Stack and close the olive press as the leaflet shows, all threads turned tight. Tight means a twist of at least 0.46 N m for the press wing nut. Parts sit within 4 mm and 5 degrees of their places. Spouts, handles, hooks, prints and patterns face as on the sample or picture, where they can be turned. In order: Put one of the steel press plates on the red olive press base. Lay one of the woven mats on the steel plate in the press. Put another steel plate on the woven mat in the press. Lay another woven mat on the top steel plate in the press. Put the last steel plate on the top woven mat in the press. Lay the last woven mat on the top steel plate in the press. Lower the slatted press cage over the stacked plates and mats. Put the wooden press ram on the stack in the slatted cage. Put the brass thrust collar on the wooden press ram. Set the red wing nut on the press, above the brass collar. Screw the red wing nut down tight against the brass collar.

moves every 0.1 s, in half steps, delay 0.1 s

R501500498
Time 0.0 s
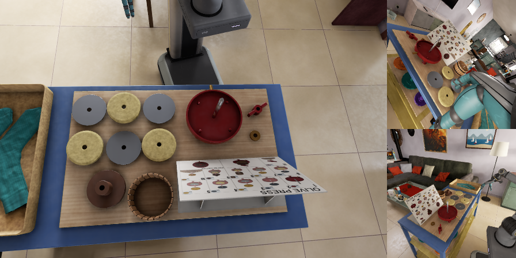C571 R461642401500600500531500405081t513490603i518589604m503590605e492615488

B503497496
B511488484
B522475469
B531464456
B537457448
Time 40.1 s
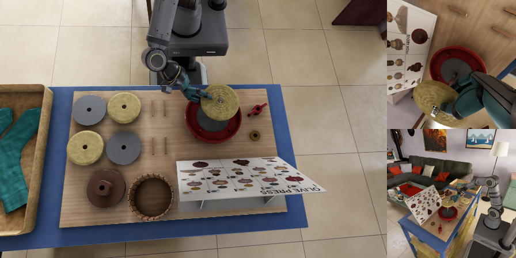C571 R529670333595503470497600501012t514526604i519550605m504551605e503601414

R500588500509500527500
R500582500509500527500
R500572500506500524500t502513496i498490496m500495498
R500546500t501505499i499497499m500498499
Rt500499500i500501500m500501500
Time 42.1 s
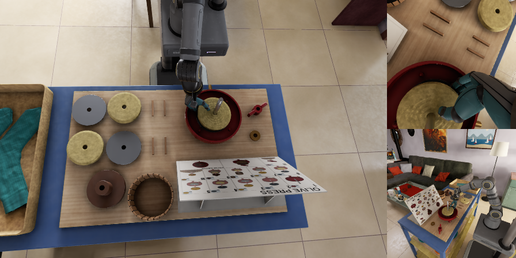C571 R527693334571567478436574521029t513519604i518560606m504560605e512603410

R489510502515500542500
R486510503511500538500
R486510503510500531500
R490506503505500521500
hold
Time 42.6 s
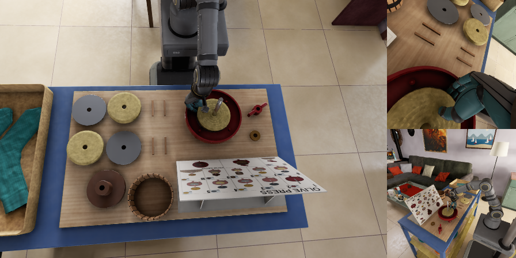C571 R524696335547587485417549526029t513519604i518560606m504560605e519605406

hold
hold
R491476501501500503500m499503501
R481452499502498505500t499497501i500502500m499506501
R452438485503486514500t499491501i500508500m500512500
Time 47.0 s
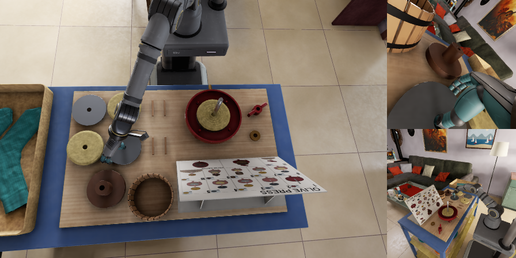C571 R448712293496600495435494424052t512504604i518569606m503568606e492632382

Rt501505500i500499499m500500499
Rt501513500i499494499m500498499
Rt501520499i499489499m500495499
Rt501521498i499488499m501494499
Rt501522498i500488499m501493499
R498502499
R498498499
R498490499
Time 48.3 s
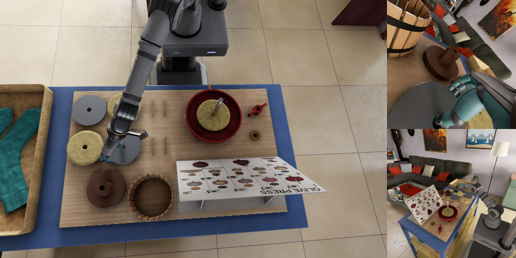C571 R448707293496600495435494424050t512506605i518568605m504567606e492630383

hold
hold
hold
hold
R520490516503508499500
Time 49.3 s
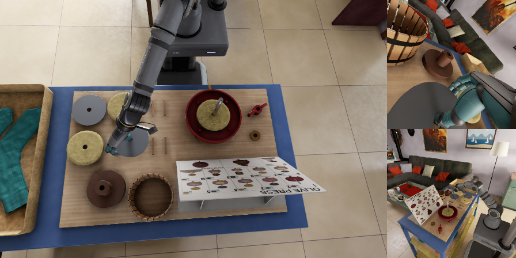C571 R459698302497600496423496437050t512506605i518568605m504567606e507618390

R608460589502552494500
R610466589503552492500
R610476589503552492500
R611484592503552492500
R611492592502552494500t502521497
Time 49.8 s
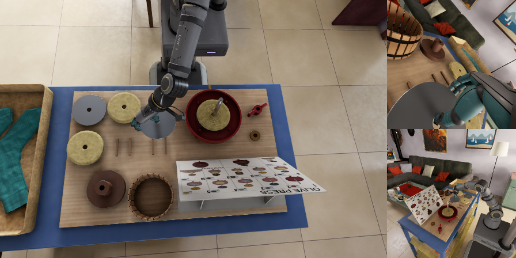C571 R481691320500600497405500469050t512506605i519568605m504567606e520608402

R611498592502552494500
R605502586502548494500
R595504578502544494500
R570512558502532494500
R548520537501522496500
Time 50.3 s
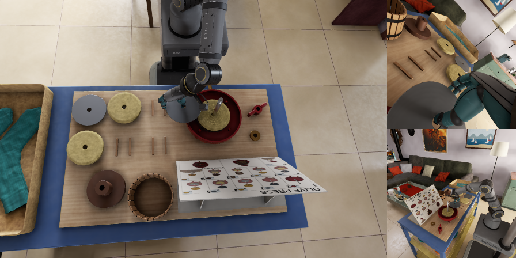C571 R503691338503600497400503503050t513506604i519569605m504567606e525605410

R525530518
R512532507
R504524501501502498500
hold
hold
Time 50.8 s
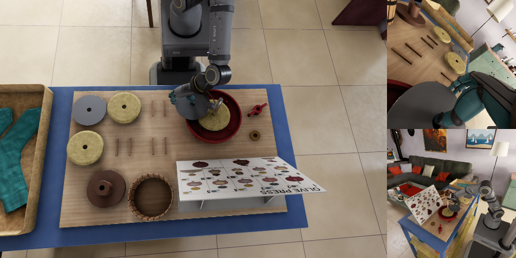C571 R508697342503600497401504510050t513506604i519569605m504567606e527606409

hold
R500498500
hold
R500500500t500511499i499494499m500496499
Rt499500500i500499500m500499500
Rt500499500i500501500m500501500
Rt500499500i500502500m500502500
Rt500499500i500502500m500503500
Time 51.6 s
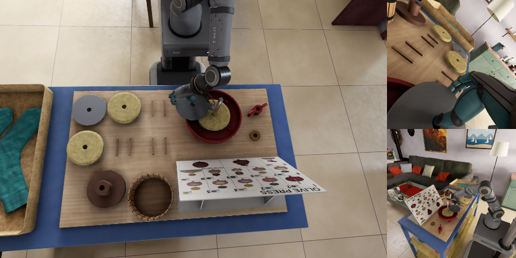C571 R508697342504600497401504510053t513504604i518570605m503568606e527606409

Rt500498500i500503500m500503500
Rt500495500i500505500m500507500
Rt500497500
Rt500501500i499503500
hold
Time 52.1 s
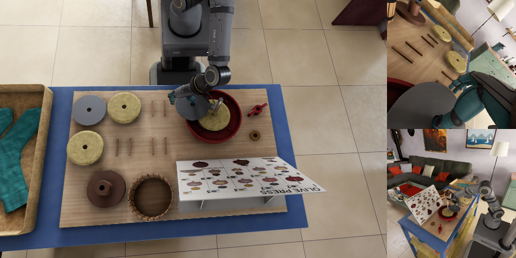C571 R508697342504600497401504510062t513501604i518576605m503576606e527606409

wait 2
R496496499500500496500
R494494498499500485500
R492488499500500472500
R489486500499498461500
R487484500498500454500t500506500i500495500m500495500
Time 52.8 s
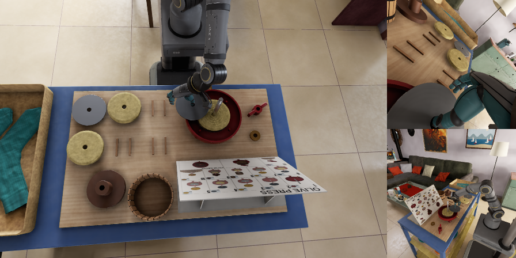C571 R507696342513599497401514510062t513502604i518576605m503576606e525605409

R487488501496500452500t500512500i500489500m500489500
R483494505496506447500t500513500i500489500m500488500
R479504509491510443500t500512500i500489500m500488500
R476512514489516438500t500510500i500501500m500487500
R473516516485518437500t500509500m500494500
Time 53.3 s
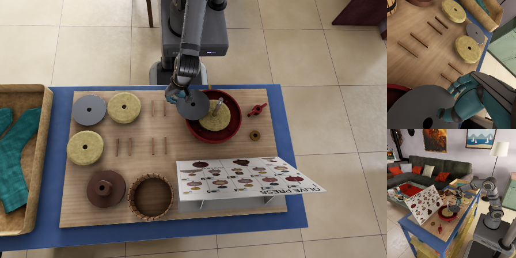C571 R506695342548587493413549512034t513516605i518564606m503562606e516602413

R472518517485520437500t500503500m500500499
R472518517485520437500t500503500
R477520517486520435500t500503499i500496499m500496499
R481518516484520434500t501515495i500487498m500491498
R491516512481520436500t500501500i500496500m500496500
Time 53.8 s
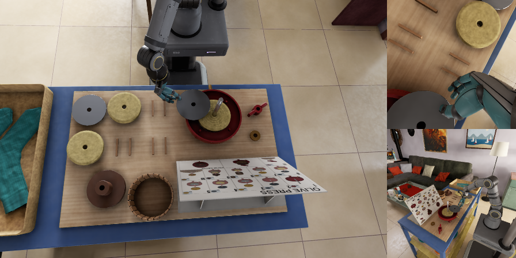C571 R501698346582552475451586515021t513526603i518563605m503555604e505602411

R504512508479518437500i500495501
R512510502475516440500t499494502i500497501
R517508500476514444500i500495500
R521506495479512454500t500502499m500499500
R527502491486510467500t501516495i500490497m500494498
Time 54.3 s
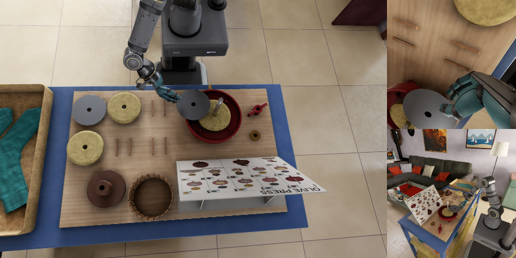C571 R504699347591509460491600504018t513525604i518557605m503554605e496607404

R535500487492506480500t500499500i500498500m500500501
R538498484m500502501
R533498486t499496502i500499501m500497501
R521498491i500496500
Rt500503501m500495500
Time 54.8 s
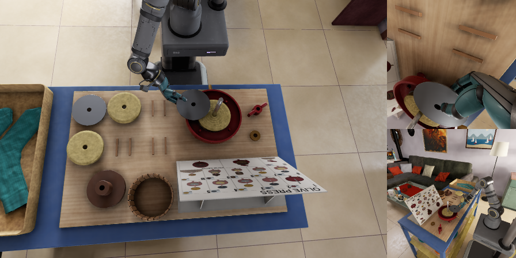C571 R510698344590500457500600501013t513527604i518553605m503552605e496608403

Rt500503500i500496500m500495500
Rt500504500i500496500m500495500
Rt500504500i500496500m500494500
Rt500504500i500495500m500499499
Rt500504500i500495500
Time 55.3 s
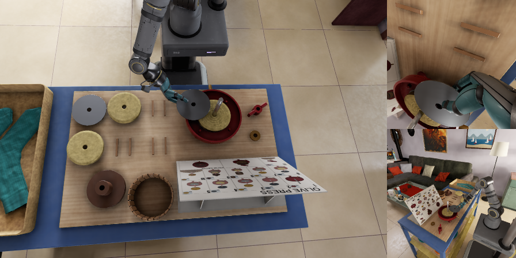C571 R510698344590500457500600501002t513532605i518546605m503545606e497608403

Rt500501500i500498500m500497499
Rt501514494i499491495m501491497
Rt504527485i498482490m501487494
Rt506535477i498477485m501485491
Rt505534478i498478486
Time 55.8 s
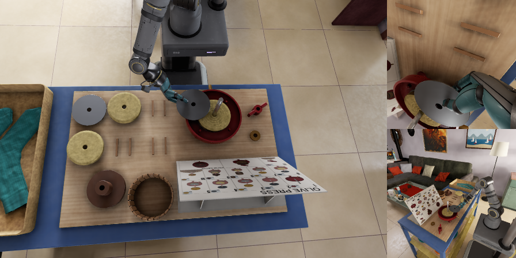C571 R510698344590500457500600501000t513535604i518544605m504544606e497608403

Rt505533479i498477487
R500496500
R501476503
R504450508
R514420526498498499500
R525402548
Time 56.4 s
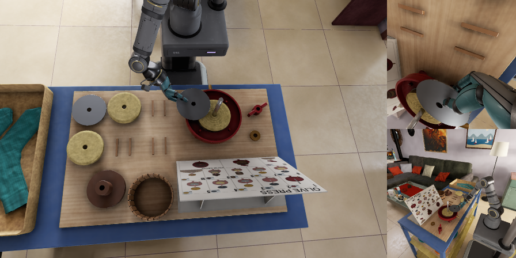C571 R511696344590500457500600501000t513535604i517544605m504544605e497607405

R536392564499496497500
R541390575501494498500
R542390577501494498500
R544390578499494497500
R544392578499494497500
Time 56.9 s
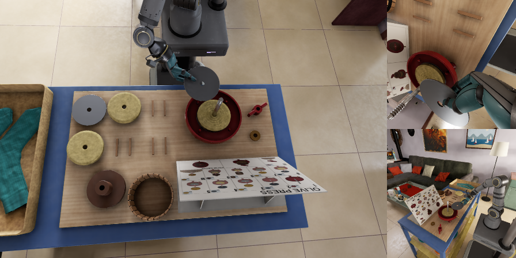C571 R518672358591500459500600500000t514535604i517544605m504544605e506596437

R544392578499494497500
R544392576499494497500
R549394569499494497500
R571412539501494498500
R587438500501492498500
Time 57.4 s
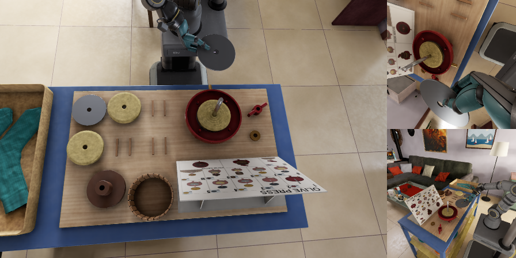C571 R528650374593499462501600499000t514535604i517544605m504544605e514603465

R583472449
R558502411500492496500
R517522385
R483536372500494496500t504533479i498477486m501487493
R460540370499496497500
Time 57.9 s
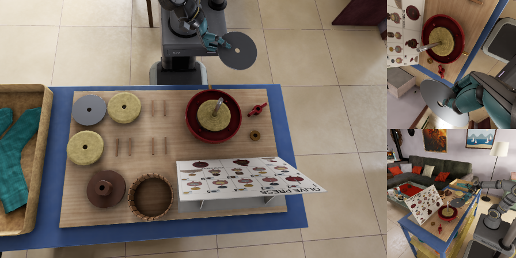C571 R540647362594498467502600500000t514535604i517544605m504544605e510597450

R451544371
R453544378498498499500
R457544390499498497500
R468546420
R478548449
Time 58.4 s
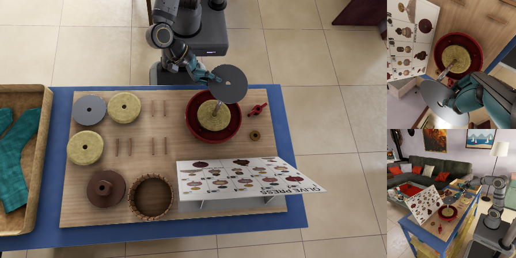C571 R532655338595497470503600500000t513534604i518544605m502543605e505599421

R489536477
hold
R497506497
hold
hold
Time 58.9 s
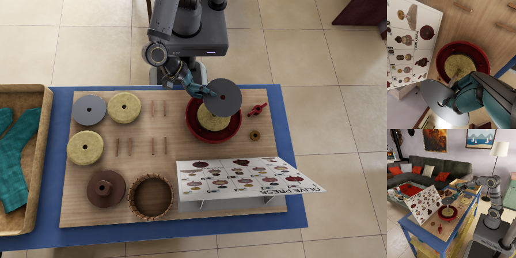C571 R530661333595497470503600499000t513534604i518544605m502543605e505600417

hold
Rt503534478
R500498500498500499500
R498500499493500495500
R496504499486500491500
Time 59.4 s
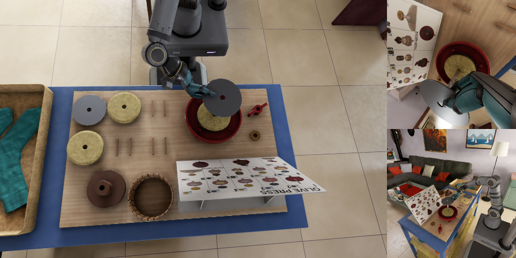C571 R530661333595496470503600499000t513534604i518544605m502543605e505600417

R494506498481500487500
R494508498480500486500
R496510499
R498514499
R500518500
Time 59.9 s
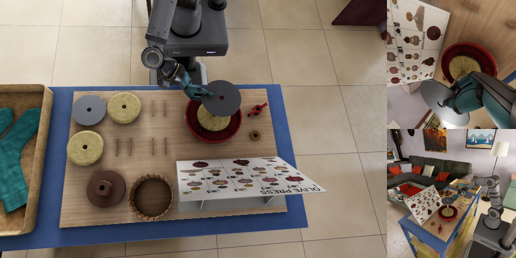C571 R530663333595486471511599488000t513534604i518544605m502543605e503601415

R500518500498500499500
hold
hold
hold
hold
R500516500505500508500
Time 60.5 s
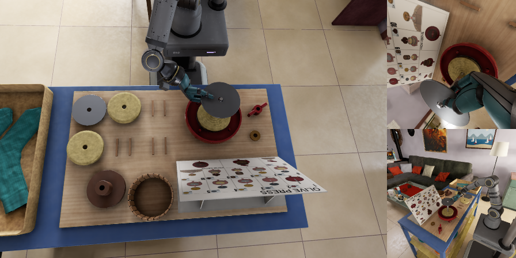C571 R530666333595486471511599487000t513534604i518544605m502543605e503601414

R500534500511500517500
R501556498516500525500
R501568498521502531500
R501574498521502535500
R503574499520502537500
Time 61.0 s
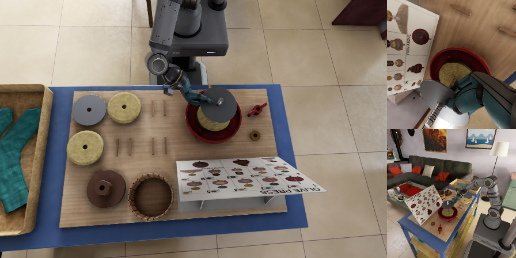C571 R530675333595502470496600496000t513534604i518544605m502543605e504602412

R503566499520500533500
R501556498516500527500t501527486i498482490m502490495
R500534500510500519500t500510496i499494497m501497498
R500516500t500499500i500501500m500501500
R502500501i500502500m500501500
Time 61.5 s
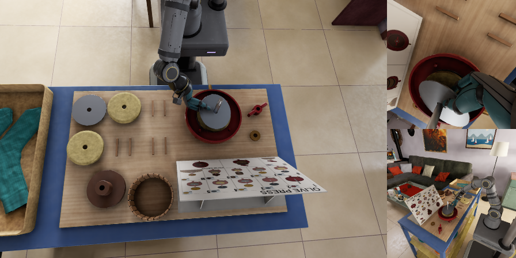C571 R530688333592526472475597508000t512533604i518545605m501544605e506604408

R501494498t500499500i500502500m500502500
R501492498t500498500i500501500m500502500
R500494500502500501500t500494500i500504500m500506499
R497496503505500510500t500494500i500506499m501507498
R493500506507500522500i500506499m502506498
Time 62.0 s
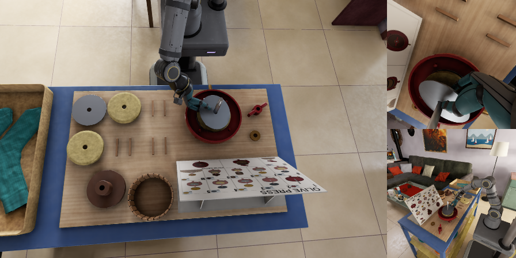C571 R530688332592527472475596508009t512529604i518551605m501551605e507604408

R487500506511500534500i500505499
R485502507512502543500i500502500m502501500
R483504506514502548500m503499500
R482506508516500549500m503497500
R481508506516500549500i500498501m502496500
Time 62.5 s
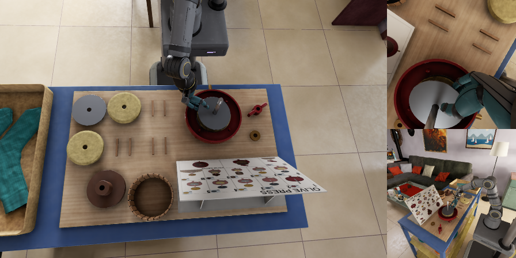C571 R527690334580555475448584517019t513526604i518558605m505557605e511602412

R479508505516500549500i500497500m501496499
R476510506513500545500m500496499
R476510508511500538500m499496499
R481508506508500524500i500498500m499496500
Rm499497500
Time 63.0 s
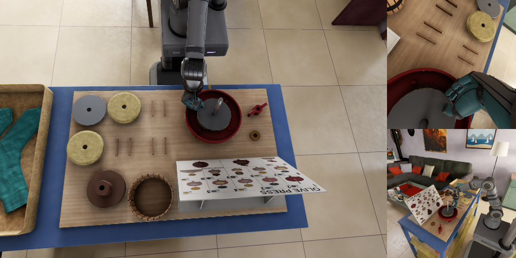C571 R522692336560578481426563523015t513526604i518555605m505552605e515603411

Rt500499500m499500500
Rm499501500
Rm499502500
hold
R498490499500500504500
R496474500505500515500
R489458502507498526500t500494500i500506500m500506500
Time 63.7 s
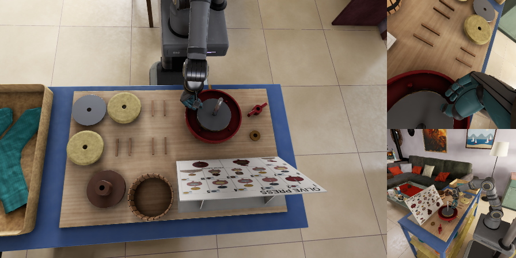C571 R521692336558580482424560524016t512525604i518554605m503553605e515603411

R478446502510496536500t500488500i500512500m500512500
R452456502509486540500t500483500i500516500m500516500
R418478497508474537500t500482500i500517500m500518500
R386504496505462532500i500512500m500512500
R370520495505456527500
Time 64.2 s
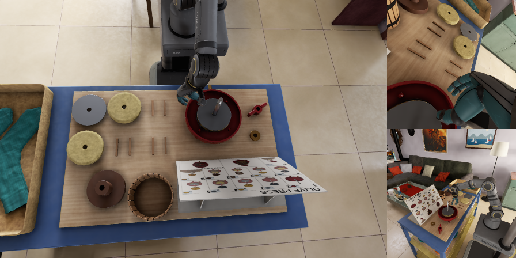C571 R512685336538592491410539519053t512507604i518572606m503572605e516603411

R365526497501454526500
R365528495501454526500
R365528497499454525500
R365528497497454525500
R367528498495454524500
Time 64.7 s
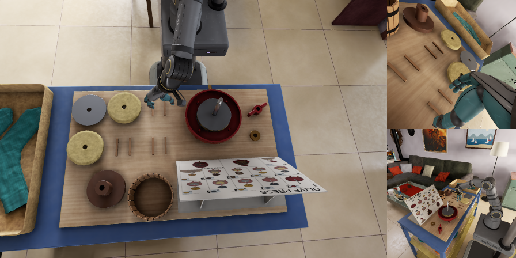C571 R486690336523597501403523491061t512502604i518576605m503576605e513603409

R367528498494452523500
R367528498491452524500
R368530500491454524500
R380526501490458522500
R400522499492466516500
